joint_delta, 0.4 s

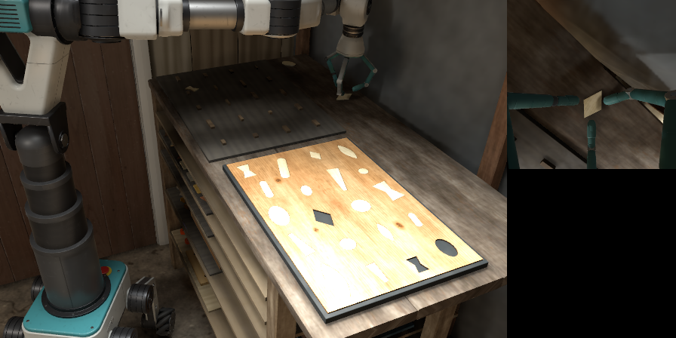R joints 80 72 -86 54 93 -80 119, 497 -756 0, 2 3 -100, -74 -68 -4, 47, tips 0 -30 168, 26 15 168, -26 15 168. Torso joints 336. Base. Camera -1008 -644 716, 83 9 -56, 11 -99 0

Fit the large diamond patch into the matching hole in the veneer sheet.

R494502500503501507501499t500501500i500500500m500500500 B500500500
